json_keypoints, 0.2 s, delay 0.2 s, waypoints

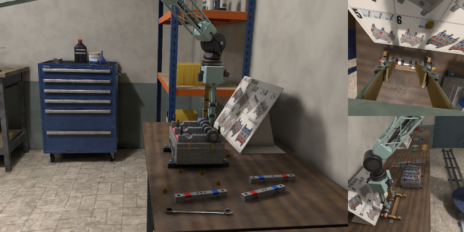R 524 -890 85, 0 0 -100, -100 -1 0, 76. Base. Camera -879 -543 427, 96 -13 -23, -12 -99 3
{"arm": {"points": [524.5, -890.8, 204.6, 572.4, -889.9, 84.4, 475.9, -890.9, 84.7]}, "base": [0.0, 0.0, 0.000]}

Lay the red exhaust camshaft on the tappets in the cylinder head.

{"arm": {"points": [524.4, -890.5, 199.7, 572.4, -889.6, 79.6, 476.0, -891.4, 79.7]}, "base": [-0.4, 0.0, 0.000]}
